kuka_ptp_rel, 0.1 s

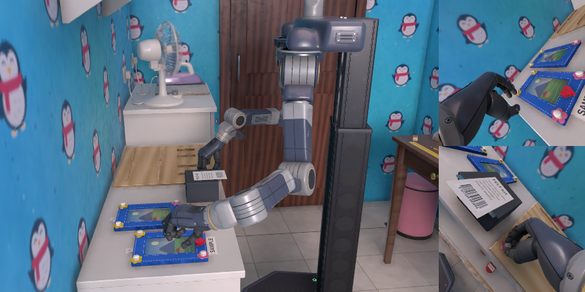R joints -86 -18 49 108 7 -60 10, 374 -49 26, 0 0 -100, 86 51 0, 7, tips 16 35 124, 24 58 125, 6 56 125, -10 40 63, -21 39 57. L joints 85 27 -21 70 71 -89 -83, 380 519 92, 40 -15 -91, -85 31 -42, 23, tips 15 -28 124, 23 -65 126, 6 -65 125, -10 -40 66, -22 -39 59. Torso joints 622. Base. Camera 186 1383 640, 10 -94 -33, -99 -10 0

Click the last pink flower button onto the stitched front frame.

R: PTP_REL {A1 -0.01, A2 0.14, A3 0.19, A4 0.27, A5 0.05, A6 -0.39, A7 -0.18}
R: GRIP(0.0)
R: SET_ring({ring_x 0.0, ring_y 0.4, ring_z -1.1})
R: SET_little({little_x -0.4, little_y 0.5, little_z -1.2})
L: GRIP(23.0)
